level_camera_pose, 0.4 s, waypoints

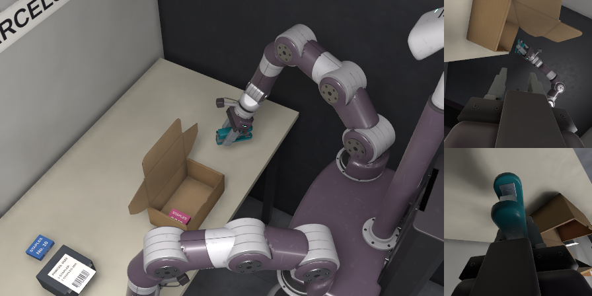R 10 1278 1099, -45 88 -12, 26 1 -97, 36. L -138 1207 673, 30 18 94, -12 -97 22, 47. Base. Camera 1395, 0 77 64, 100 0 0
R503819525455588488526501403036 L466802418530518594488403522047 B500500500

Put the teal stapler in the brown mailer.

R497815503461588475554499416024 L453799424541532585553415506036
